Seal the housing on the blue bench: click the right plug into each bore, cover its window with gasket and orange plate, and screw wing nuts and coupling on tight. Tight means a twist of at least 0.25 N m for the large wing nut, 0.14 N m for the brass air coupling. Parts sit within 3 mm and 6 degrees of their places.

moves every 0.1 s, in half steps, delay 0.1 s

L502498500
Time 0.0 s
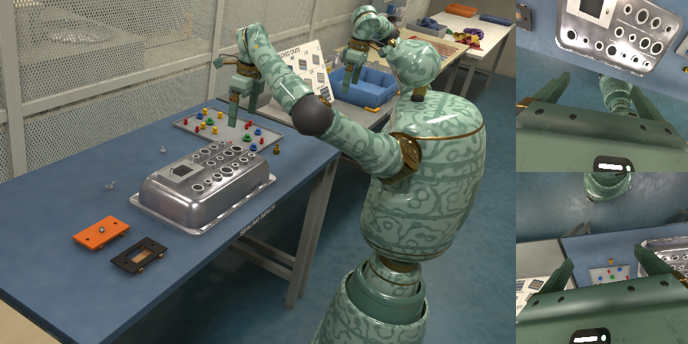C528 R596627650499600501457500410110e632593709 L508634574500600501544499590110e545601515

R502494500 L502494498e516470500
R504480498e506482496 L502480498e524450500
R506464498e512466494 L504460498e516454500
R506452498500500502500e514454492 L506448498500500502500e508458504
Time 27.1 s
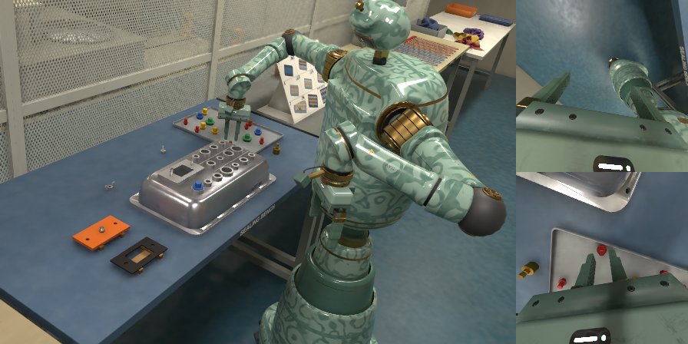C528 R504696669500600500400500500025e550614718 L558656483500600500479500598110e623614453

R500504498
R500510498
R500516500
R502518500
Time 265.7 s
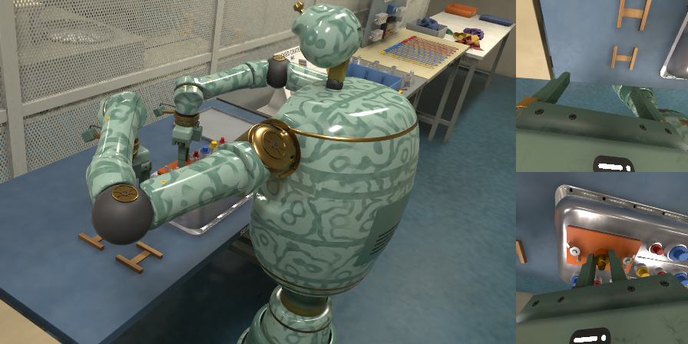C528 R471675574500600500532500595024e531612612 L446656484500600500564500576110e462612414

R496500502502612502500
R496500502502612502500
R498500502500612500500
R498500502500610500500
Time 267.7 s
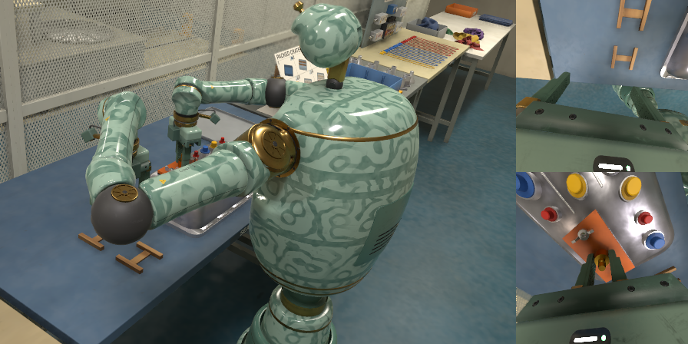C528 R470675574500600500551500414025e532626611 L446656484500600500564500576110e462612414

hold
R500500502500500500512
R500498502
R500496500
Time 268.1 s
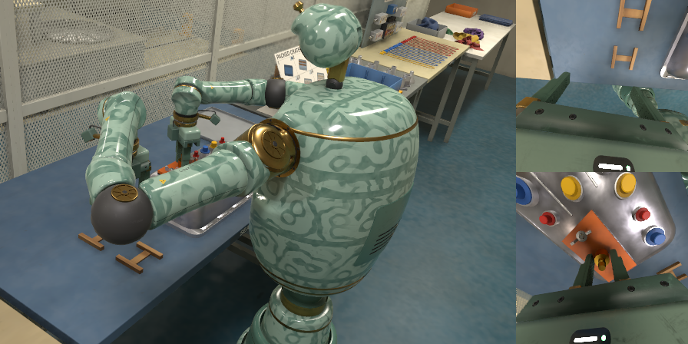C528 R470675574500600500550500413036e532626611 L446656484500600500564500576110e462612414

R500492498
R500472498
R504448502500500502540
R516432510500498500540
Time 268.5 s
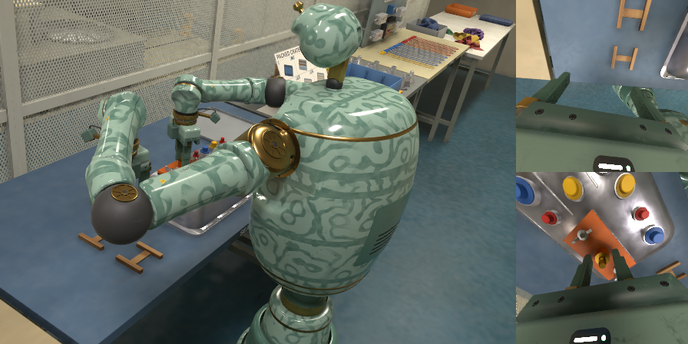C528 R470671574500600500549500413051e532622612 L446656484500600500564500576110e462612414

R534428518500494500514
R560444531500486500500
R584468543500482498500
R596482551500480498500
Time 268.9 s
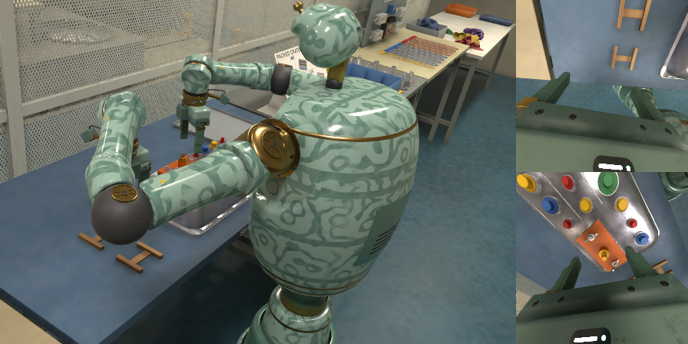C528 R479659579499600501555501417080e540616622 L446656484500600500564500576110e462612414

R600482553498478498500
R598484551498478498500
R598484551500478498500
R598484551500480498500
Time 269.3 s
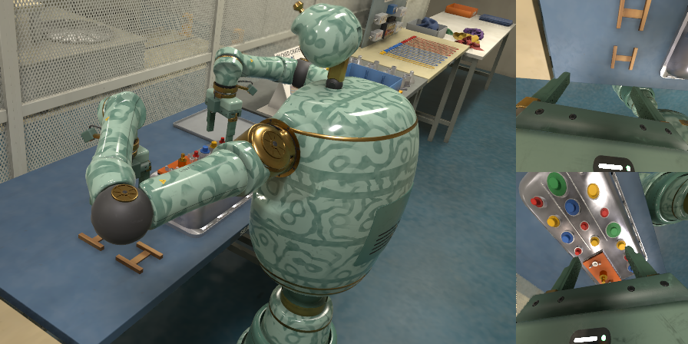C528 R499655590499600500567501426080e559614635 L446656484500600500564500576110e462612414

R596482551500480498500
R598482551500478498500
R594484551500480498500
R582486543500482498500
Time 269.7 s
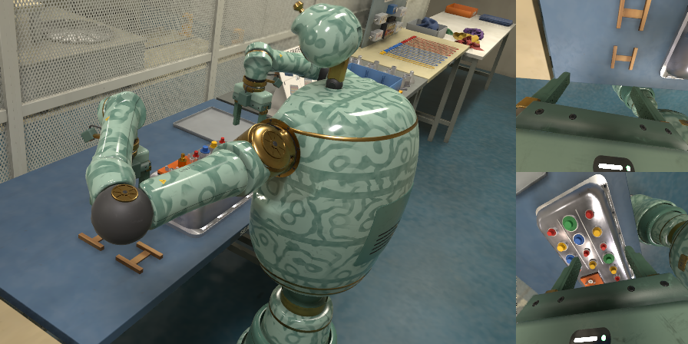C528 R519652601498600500578502437080e582611642 L446656484500600500564500576110e462612414

R562490533500486498500
R536494518
hold
R502500500
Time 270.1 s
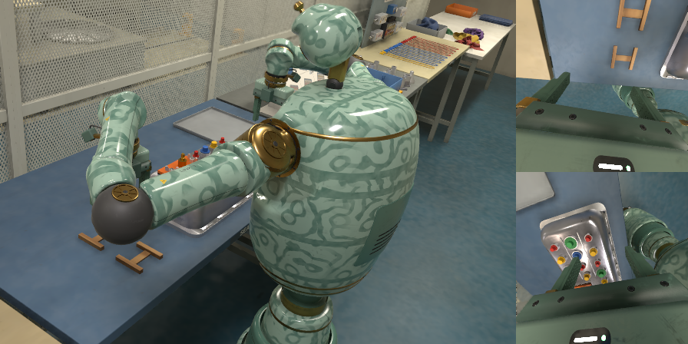C528 R530650607499600500582501443080e592609642 L446656484500600500564500576110e462612414

hold
hold
hold
hold
